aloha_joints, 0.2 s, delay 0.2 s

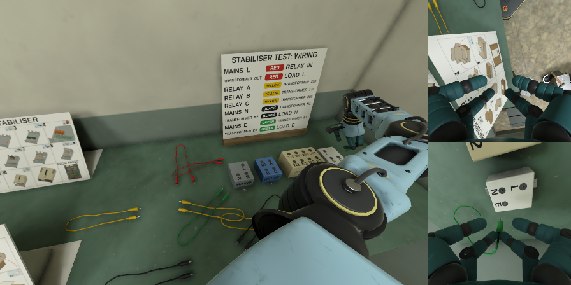R joints 95 114 -105 53 75 -79 -11, 45 -817 139, -28 -20 -94, 69 -72 -5, 33, tips 19 -24 109, 19 24 109, -19 6 128, -19 -10 130. L joints 132 62 -118 97 110 -98 -16, 459 331 331, 0 0 -100, -67 74 0, 32, tips 19 24 109, 19 -24 109, -19 -17 131, -19 16 131. Torso joints 773. Base. Head -46 44. Camera 109 -60 628, 51 -52 -69, -72 -70 0
[2.307, 1.088, -2.062, 1.701, 1.914, -1.707, -0.277, 0.28, 0.019, 0.024, 0.109, 0.019, -0.024, 0.109, -0.019, -0.017, 0.131, -0.019, 0.016, 0.131, 1.656, 1.992, -1.838, 0.932, 1.304, -1.370, -0.200, 0.29, 0.019, -0.024, 0.109, 0.019, 0.024, 0.109, -0.019, 0.006, 0.128, -0.019, -0.010, 0.130, 0.773, 0.000, 0.000, 0.000, -0.799, 0.760]

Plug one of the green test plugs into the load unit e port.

[2.308, 1.089, -2.062, 1.702, 1.914, -1.707, -0.278, 0.29, 0.019, 0.024, 0.109, 0.019, -0.024, 0.109, -0.019, -0.016, 0.131, -0.019, 0.016, 0.131, 1.696, 1.965, -1.978, 0.913, 1.338, -1.282, -0.183, 0.29, 0.019, -0.024, 0.109, 0.019, 0.024, 0.109, -0.019, -0.007, 0.121, -0.019, 0.002, 0.125, 0.773, 0.000, 0.000, 0.000, -0.797, 0.760]
